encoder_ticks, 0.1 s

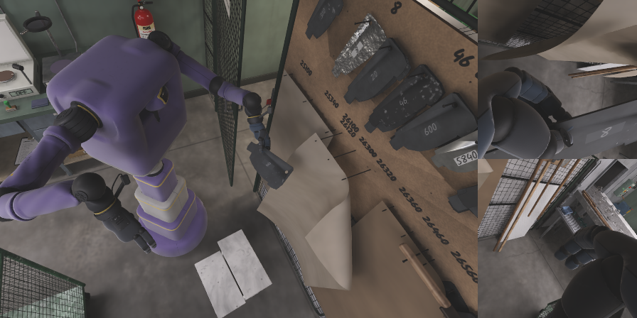R joints 115 85 -90 111 -105 86 -136, 420 -480 1573, 1 0 -100, 94 -34 0, 83, tips 17 -11 104, 26 92 107, 7 92 107. L joints 57 11 -36 78 49 -74 130, 622 22 1465, 31 -93 -23, -40 -34 85, 0, tips 17 -32 105, 26 -45 106, 7 -45 106. Torso joints 754. Camera 739 -614 2338, -18 53 -83, 92 39 5
3362,3011,1025,3311,853,3029,498,83,17,-11,104,26,92,107,7,92,107,2695,2169,1635,2938,2606,1209,3524,0,17,-32,105,26,-45,106,7,-45,106,754

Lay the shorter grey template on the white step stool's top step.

3362,3010,1025,3311,853,3029,498,83,17,-11,104,26,92,107,7,92,107,2683,2158,1640,2912,2683,1165,3479,0,21,-60,91,26,-26,94,7,-35,101,754
